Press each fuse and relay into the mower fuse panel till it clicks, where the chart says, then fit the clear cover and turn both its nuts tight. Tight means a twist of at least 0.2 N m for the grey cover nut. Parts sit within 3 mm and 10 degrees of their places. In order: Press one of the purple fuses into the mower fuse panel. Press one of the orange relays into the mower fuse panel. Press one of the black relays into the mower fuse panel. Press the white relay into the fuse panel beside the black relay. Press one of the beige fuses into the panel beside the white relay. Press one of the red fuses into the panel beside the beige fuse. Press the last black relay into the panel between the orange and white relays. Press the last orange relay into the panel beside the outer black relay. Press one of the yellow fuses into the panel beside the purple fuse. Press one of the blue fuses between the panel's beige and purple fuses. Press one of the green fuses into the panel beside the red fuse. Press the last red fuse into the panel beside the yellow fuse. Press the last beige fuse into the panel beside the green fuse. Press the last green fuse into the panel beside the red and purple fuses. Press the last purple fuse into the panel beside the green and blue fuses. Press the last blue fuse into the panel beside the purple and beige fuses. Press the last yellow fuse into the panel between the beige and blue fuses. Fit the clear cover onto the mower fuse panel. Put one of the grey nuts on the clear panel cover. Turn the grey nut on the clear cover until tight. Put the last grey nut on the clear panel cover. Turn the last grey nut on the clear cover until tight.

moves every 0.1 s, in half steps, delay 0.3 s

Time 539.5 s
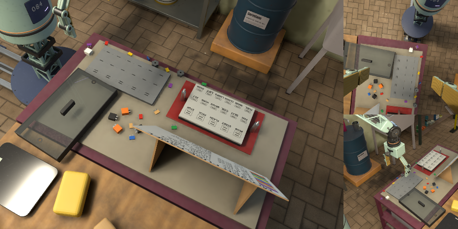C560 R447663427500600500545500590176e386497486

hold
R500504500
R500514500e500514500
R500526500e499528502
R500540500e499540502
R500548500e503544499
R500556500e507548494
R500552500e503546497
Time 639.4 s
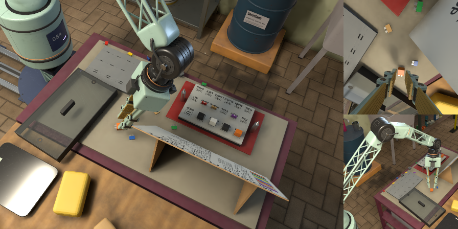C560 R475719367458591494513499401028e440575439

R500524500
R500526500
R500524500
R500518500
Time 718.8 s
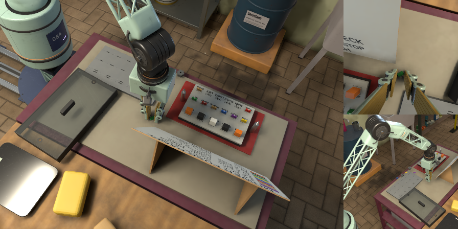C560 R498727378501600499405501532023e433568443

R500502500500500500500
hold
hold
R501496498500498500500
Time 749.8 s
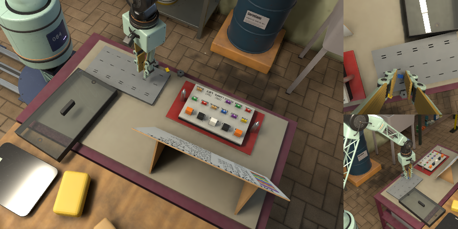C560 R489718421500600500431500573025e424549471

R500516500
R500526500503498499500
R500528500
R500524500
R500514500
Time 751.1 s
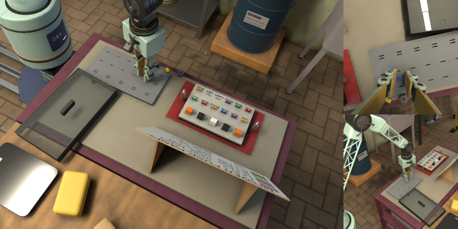C560 R489724421500600500431500572025e427551468

hold
hold
hold
hold
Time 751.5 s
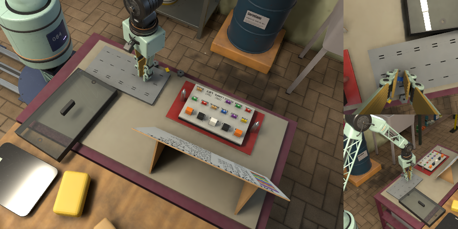C560 R489724421500600500431500572017e427551468

R500490500
R500476500
R503454499499500502500
R512442498498498506500
R531442493498490516500
R553454487493484527500
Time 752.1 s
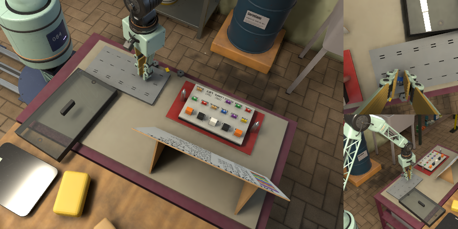C560 R489719421500600500431500572017e424549470

R575476479487480538500
R587494477479478546500
R595504474472476547500
R594506476465476544500
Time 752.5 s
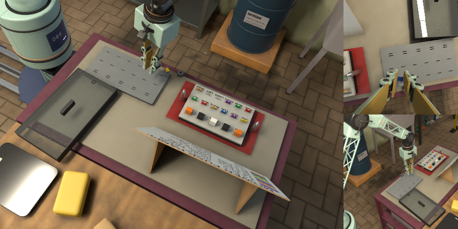C560 R499709418485599496425491565017e433553472

R591506477460478540500
R592508475455478538500
R596508472449478535500
R597508474443478533500
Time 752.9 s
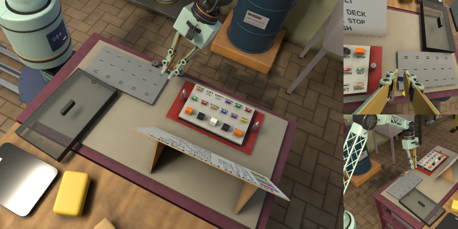C560 R517709413458587474420479557017e461573475

R597508474439478527500
R597506474435476523500
R597506474432476518500
R598510477430474513500
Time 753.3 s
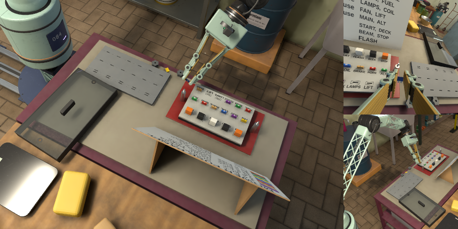C560 R536710407446562443419479554017e485596484

R586516479436476509500
R570522483446478506500
R546524488462484502500
R524524495480490501500
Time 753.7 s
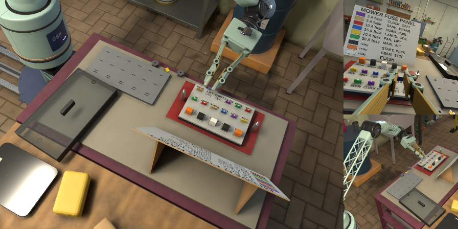C560 R553711403450531419414491550017e498615490

R507518499
hold
R500502500500498500500
hold
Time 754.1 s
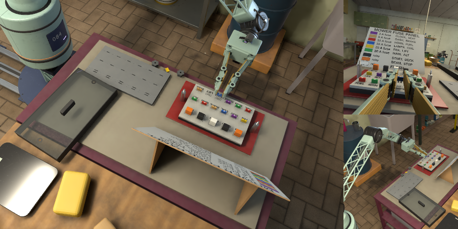C560 R561716401456511411410500544017e507634493

hold
R499504497
R499508497
R499510497
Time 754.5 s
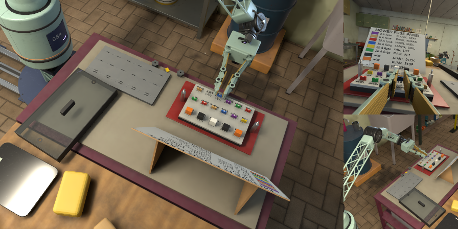C560 R561716401457511410410500543017e507634493

R500510500
R500510500
R500512500
R500516500
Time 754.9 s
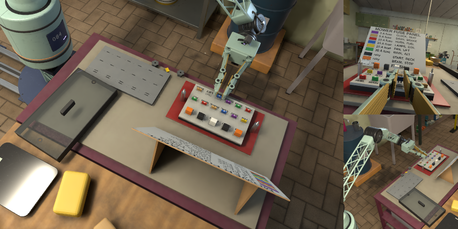C560 R561718400457510410410500543017e507635493

R500522500
R500526500
R498528499
hold
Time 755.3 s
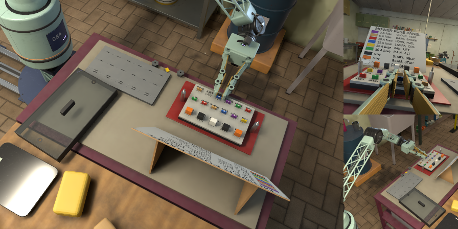C560 R561719400457509410410500543017e508637493

hold
R499510497
R499502497507502499510
R499500497505500498508
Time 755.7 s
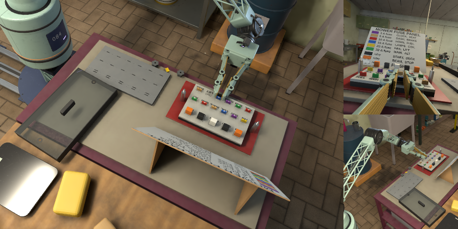C560 R561720400457508410410500543017e508638493

hold
R498500499
R500498500
R500490500
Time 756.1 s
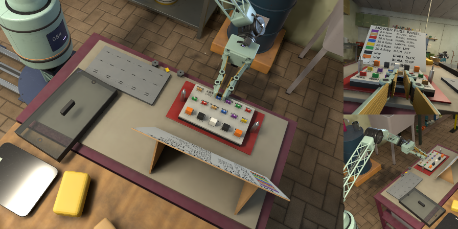C560 R561720400457510410410500543025e508636493

R500480500
R497466503502502496500
R493456506503506488500
R482456512505510472500
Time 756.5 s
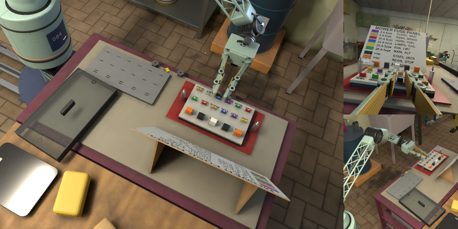C560 R561718400457511410410500543026e507635493

R471470518508516458506
R460488525510526444500
R456504530512534434500
R453508531511542431500
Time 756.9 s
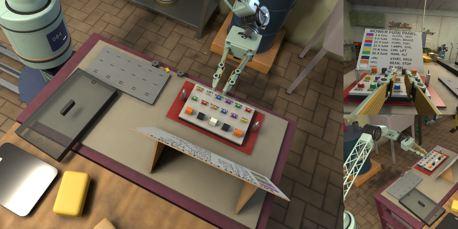C560 R558710402455520413414514548026e503623494

R451508530511546431500
R454510529509552435500
R454510529508554437500
R458510530508558438500
